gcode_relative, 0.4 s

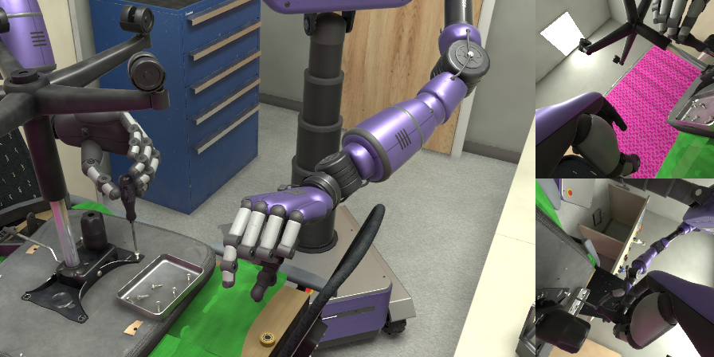R 532 -665 924, 96 12 -26, -11 99 5, 26, tips 26 55 217, 36 107 219, 8 108 219, -21 102 213, -48 106 191. L 812 -475 846, 55 -51 -66, -27 64 -72, 45, tips 27 -33 218, 27 -132 220, 11 -76 130, -17 -70 116, -37 -68 104. Camera 1647 -705 1605, -81 26 -52, 29 96 2

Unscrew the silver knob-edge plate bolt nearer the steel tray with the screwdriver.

T1 G91 G1 X-0.5 Y3.8 Z1.7 A0.3 B-0.4 C-22.1 S10.8
T2 G91 G1 X0.1 Y0.0 Z0.0
